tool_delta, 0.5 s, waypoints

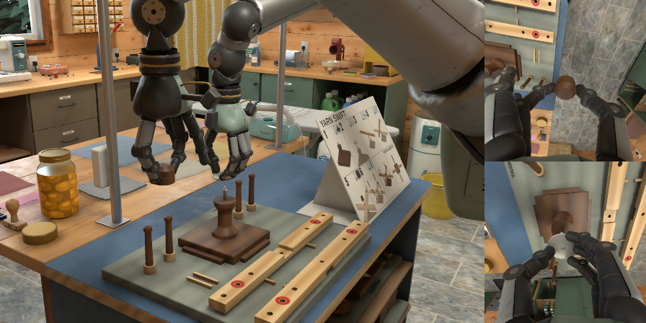R -31 342 1003, -1 100 0, 84 1 -55, 27, tips 0 -25 144, 23 10 147, 0 20 145, -23 9 147. L -118 250 732, 0 100 0, -48 0 -88, 27, tips 0 24 145, 23 -79 145, 0 -21 146, -23 -79 145. Base. Camera 548, 0 31 95, 100 -2 0

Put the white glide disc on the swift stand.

R508500520500500500485t500509497i500494497m500500500r500494497 L501500500500500500486t500485494i500500500m500523491r500500500 B500500500
